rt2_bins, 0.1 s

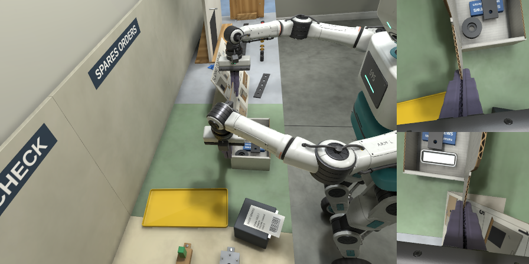R 603 -162 190, 0 12 -99, 100 -1 0, 2. L 604 180 165, 0 -27 -96, -100 0 0, 2. Base. Camera 499 795 891, 23 -69 -69, -97 -18 -14

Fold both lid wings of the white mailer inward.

0 127 128 128 128 128 123 255 127 128 128 128 128 132 254 128 128 128
